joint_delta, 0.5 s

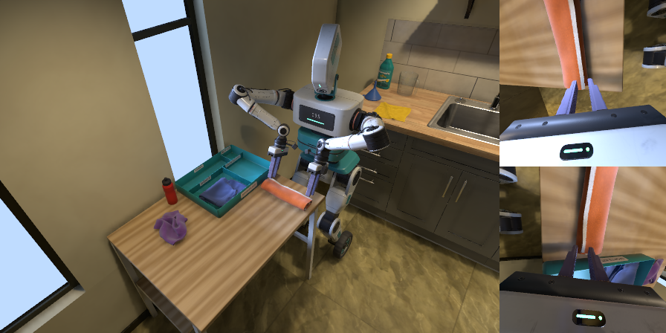R joints 113 28 -127 141 -121 69 30, 362 -123 62, 42 0 -91, 91 0 42, 26. L joints 114 26 -127 141 59 -68 31, 359 118 61, 42 0 -91, -91 0 -42, 26. Torso joints 330. Base. Camera 1356 675 1132, -56 -55 -62, -65 75 -7

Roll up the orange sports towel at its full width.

R541537544457717457342500 L552534535458721553340500 B500500500
